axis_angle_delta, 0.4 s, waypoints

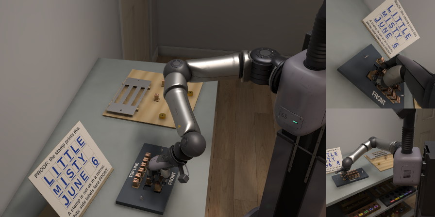R 511 -166 53, 1 -1 -100, 54 -84 1, 4, tips 13 28 104, 14 50 105, 6 38 52, -8 36 47. Base. Camera 1001 448 935, -51 -61 -61, -77 64 0

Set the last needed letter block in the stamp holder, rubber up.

position: 0.0 0.0 -1.2; rotation: -0.75 -0.21 -0.62 0.8; gripper: 0.0; thumb: 0.2 1.3 -0.4; index: 0.1 -1.2 -0.5; middle: 0.0 0.0 0.0; ring: 0.0 -0.1 0.1
base: 0.0 0.0 0.0
